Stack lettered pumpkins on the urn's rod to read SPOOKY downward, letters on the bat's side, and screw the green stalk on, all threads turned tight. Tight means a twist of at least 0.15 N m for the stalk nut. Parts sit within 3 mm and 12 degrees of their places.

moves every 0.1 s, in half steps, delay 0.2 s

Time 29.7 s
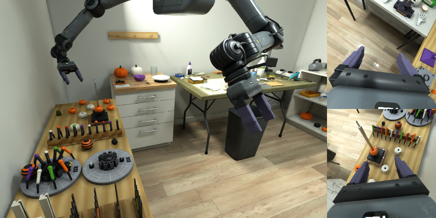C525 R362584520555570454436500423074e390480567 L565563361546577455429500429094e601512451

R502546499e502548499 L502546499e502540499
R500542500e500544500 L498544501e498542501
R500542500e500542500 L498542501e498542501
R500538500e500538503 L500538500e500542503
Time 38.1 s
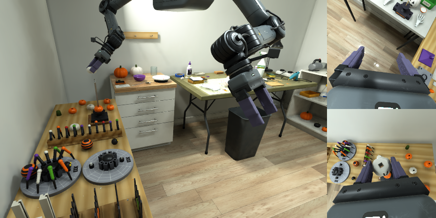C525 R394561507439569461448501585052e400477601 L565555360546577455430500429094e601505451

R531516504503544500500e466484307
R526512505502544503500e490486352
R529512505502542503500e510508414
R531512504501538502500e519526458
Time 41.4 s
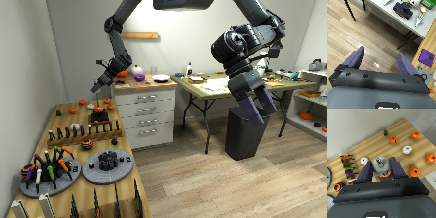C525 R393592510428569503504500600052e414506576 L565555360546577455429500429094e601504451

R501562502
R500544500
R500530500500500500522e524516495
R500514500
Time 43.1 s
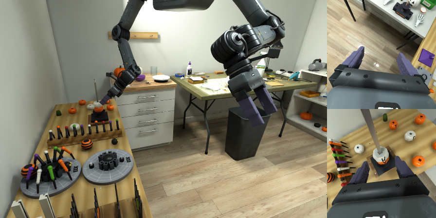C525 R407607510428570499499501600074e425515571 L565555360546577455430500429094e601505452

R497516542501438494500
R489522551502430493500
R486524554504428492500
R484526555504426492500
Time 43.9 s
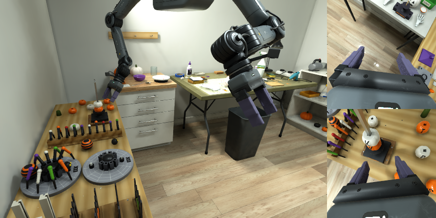C525 R405614532466577446415500553074e409493597 L565555360546577455429500429094e601505452

R484524562508426497500e495482516
R487526565507428500500
R488524564507432500500
R488518550507444500500e494502482
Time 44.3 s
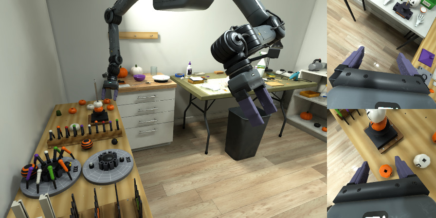C525 R402620546500581441400499499074e407489600 L565556361546577455429500429094e601505452

R491512534504460499500
R499508521502478499500
hold
hold
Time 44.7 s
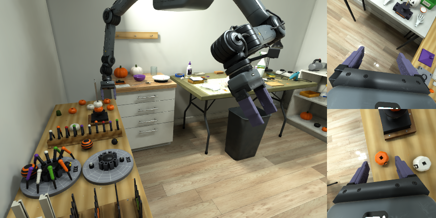C525 R400623555518583447405500469074e406490597 L565555360546577455429500429094e601504451

hold
hold
hold
R503522488
R506542478
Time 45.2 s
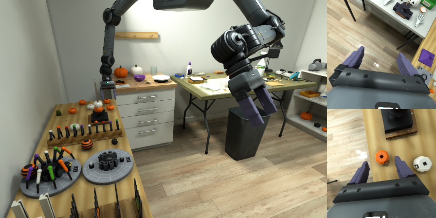C525 R400623555519583447405500467074e406490597 L565555360546577455429500429094e601504451

R512548473
R509544478501500502500
R505538484
R504530485500500500474
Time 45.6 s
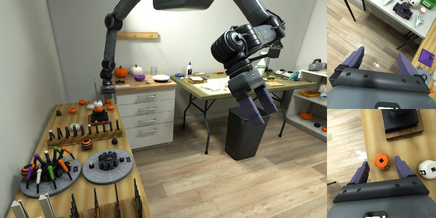C525 R402633550519583447405500467074e412500589 L565555360546577455430500429094e601504451

R503518490
hold
hold
R500500500
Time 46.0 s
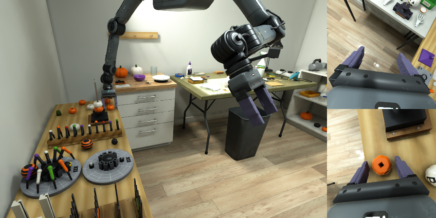C525 R403637548519583447405500467074e416505586 L565555360546577455429500429094e601504451

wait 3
R500500500500500500495
hold
hold
R499474498500502500500
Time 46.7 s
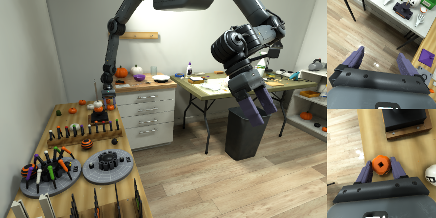C525 R403637548519583447405500467052e415505586 L565555360546577455429500429094e601504451

R501444494500506500500
R498424487501520502500
R504416472500536500500
R507416457499552498500
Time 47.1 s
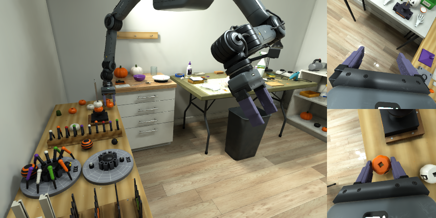C525 R402629547516583447404500472052e410498590 L565555361546577455429500429094e601504451

R506420448499566498500
R506422442499572498500
R508424444500574500500
R504426446498574501500
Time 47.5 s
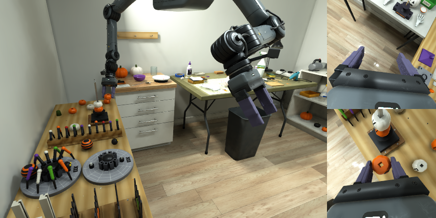C525 R403611537492583445401500515052e405484603 L565555361546577455429500429094e601504451

R507428450498574501500e500504497
R507428452500574500500
R507426452500574500500
R509428453501574502500
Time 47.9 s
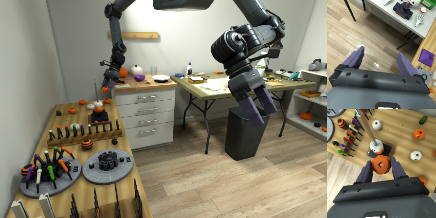C525 R405592524461583460429501571052e406483606 L565555361546577455430500429094e601504451

R511430454503574500500
R509428453501572502500
R510430457501568502500
R510444467502558499500
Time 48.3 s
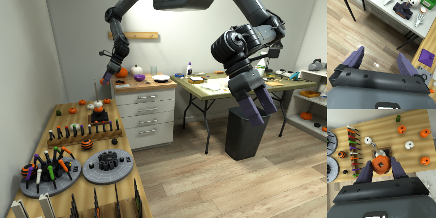C525 R407576514446583487478501597052e410493599 L565555360546577455429500429094e601504451

R509462478502542499500
R502480489501522502500
R499494496
hold
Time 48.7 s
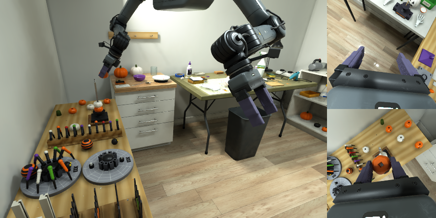C525 R409567509445583505509501600052e417503593 L565555360546577455429500429094e601504451

hold
R474500502
R449498506
R443498508
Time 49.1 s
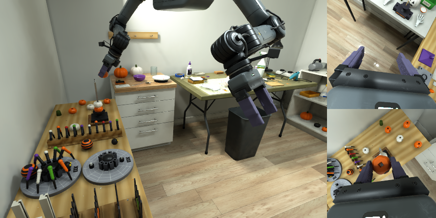C525 R408567508445583506510500599052e416504591 L565555360546577455429500429094e601504451

R449500506
R465508504
R481518502
R493524500
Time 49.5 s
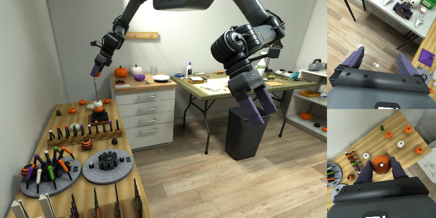C525 R397567510445583506510500599052e420506595 L565555360546577455429500429094e601504451

R497524500
R502524499
R503524500
R500522500
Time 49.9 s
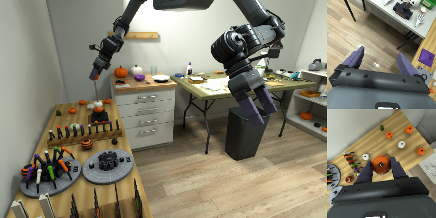C525 R395572510445583506510500599052e421507594 L565555361546577455429500429094e601504451

R500518500
R500512500
R501506502500500500500
R503500500
